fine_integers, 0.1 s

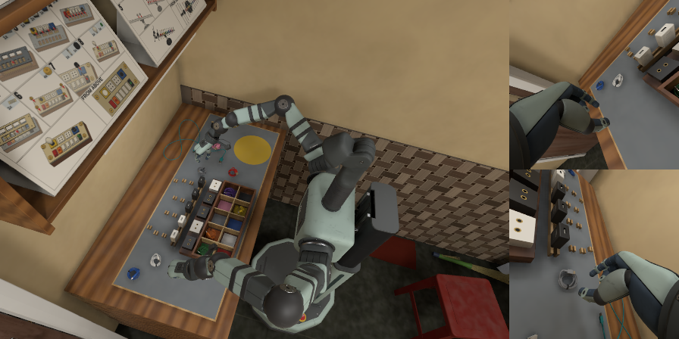R 603 -252 85, 0 0 -100, 76 65 0, 16, tips 12 20 104, 13 59 105, 5 37 62, -8 34 55. L 501 291 160, 1 0 -100, -100 0 -1, 14, tips 12 -21 105, 13 -58 105, 5 -37 62, -8 -34 55. Base. Camera 292 559 1224, 4 -59 -81, -97 -21 10
60333,-25174,8540,-13220,-28467,-51,1573,1239,1989,10434,1271,5939,10499,517,3704,6184,-806,3375,5528,50130,29061,15973,-22230,22163,-94,1421,1246,-2066,10489,1306,-5798,10503,483,-3695,6192,-836,-3395,5531,0,0,0

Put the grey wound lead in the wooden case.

59849,-25165,7464,-13240,-28512,-213,1582,1247,1975,10433,1277,5860,10541,471,3768,6112,-807,3365,5487,50130,29065,15970,-22231,22166,-95,1417,1247,-2075,10490,1294,-5796,10499,474,-3699,6207,-838,-3393,5453,2,-2,-3
